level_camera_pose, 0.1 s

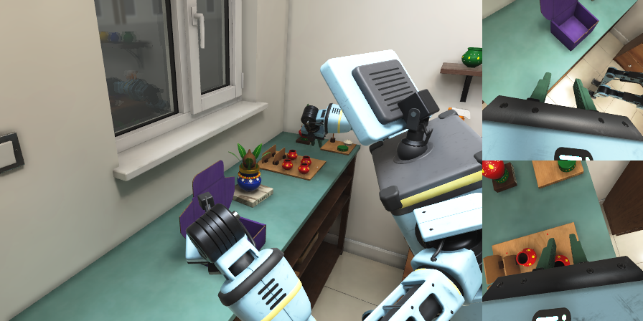R 372 633 1646, 31 83 47, 83 0 -55, 28. L -49 490 605, -4 76 65, 100 0 5, 44. Base. Camera 752, 0 40 92, 100 0 0
R593658662531583547583500445028 L488622401496576565600500505044 B500500500

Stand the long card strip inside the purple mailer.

B553492513
